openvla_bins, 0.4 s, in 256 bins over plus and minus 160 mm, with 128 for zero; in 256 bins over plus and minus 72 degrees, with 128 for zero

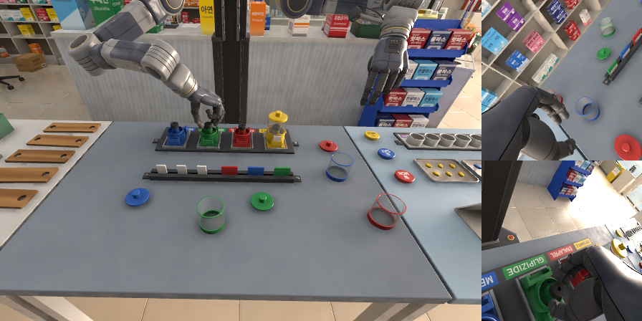R -105 -120 715, -2 77 64, 84 -34 43, 30, tips 14 24 124, 24 69 125, 6 70 125, -10 41 65, -21 38 59. L 331 -166 587, -2 77 64, 36 -59 72, 29, tips 15 -25 125, 23 -69 126, 6 -69 125, -10 -40 66, -21 -39 60. Base. Camera 445, 2 -77 -64

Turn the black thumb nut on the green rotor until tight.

129 127 128 130 77 85 67 128 129 128 128 127 128 128 127 128 128 128 128 128 128 128 128 128 128 128 128 128 78 128 128 128 128 128 128 128 128 128 128 128 128 128 128 128 128 128 128
